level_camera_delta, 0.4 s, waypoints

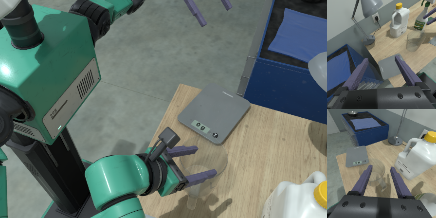R 79 528 283, 69 57 45, 53 2 -85, 54. L 139 422 670, 55 63 -55, -79 17 -59, 80. Camera 755, 0 78 63, 100 0 0

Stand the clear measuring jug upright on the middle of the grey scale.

R532542504506509504500 L500500500500500500500
